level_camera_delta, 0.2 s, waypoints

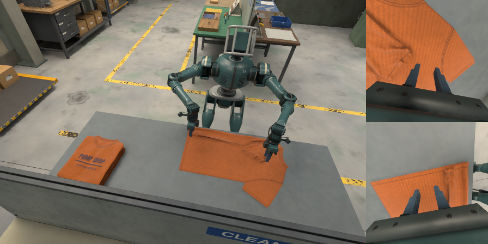R 84 992 916, 0 100 0, 18 0 98, 35. L 542 991 722, -4 98 -17, -20 -18 -96, 36. Base. Camera 1906, 2 70 72, 100 -3 0

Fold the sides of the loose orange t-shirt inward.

R500502498500500500500 L500502499 B532499490
